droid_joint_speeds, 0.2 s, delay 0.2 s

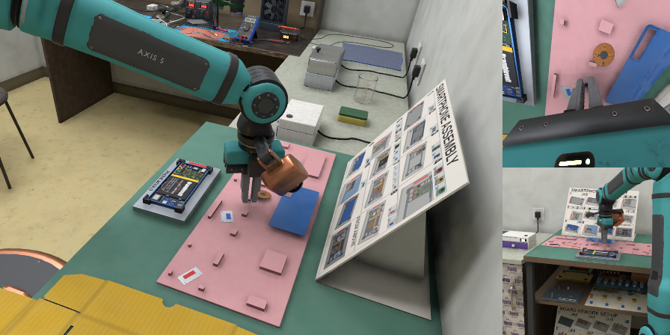R joints -29 3 109 0 67 90, 590 297 36, 0 0 -100, 87 48 0, 9. Camera 749 -311 523, -21 81 -55, 95 31 9

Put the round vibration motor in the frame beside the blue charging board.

[-0.04, -0.38, 0.39, 0.00, -0.01, -0.01, 0.93]
